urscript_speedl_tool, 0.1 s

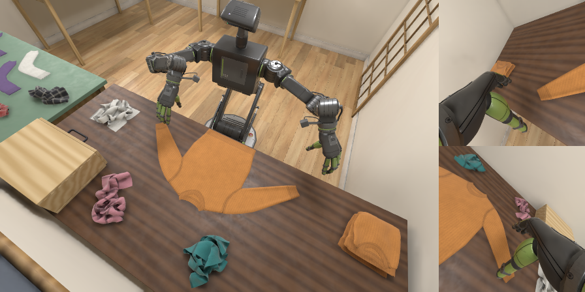R -184 689 645, 0 100 0, -41 0 -91, 96, tips 15 -12 123, 21 106 124, 4 106 125, -13 107 122, -28 104 102. L 436 680 404, 0 100 0, -35 0 94, 96, tips 15 12 123, 21 -106 124, 4 -106 125, -13 -107 122, -28 -104 102. Base. Camera 886, 4 83 56, 100 -5 0

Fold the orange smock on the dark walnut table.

speedl(in_tool([-0.008, -0.009, -0.004, -0.01, 0.03, 0.00]), a=5) # right
rq_move(0) # right
set_thumb([0.000, 0.000, 0.000]) # right
set_index([0.000, 0.000, 0.000]) # right
set_middle([0.000, 0.000, 0.000]) # right
set_ring([0.000, 0.000, 0.000]) # right
set_little([0.000, 0.000, 0.000]) # right
speedl(in_tool([-0.002, 0.012, -0.009, 0.00, 0.00, 0.00]), a=5) # left
rq_move(0) # left
set_thumb([0.000, 0.000, 0.000]) # left
set_index([0.000, 0.000, 0.000]) # left
set_middle([0.000, 0.000, 0.000]) # left
set_ring([0.000, 0.000, 0.000]) # left
set_little([0.000, 0.000, 0.000]) # left
set_base([0.069, 0.124, -0.06])
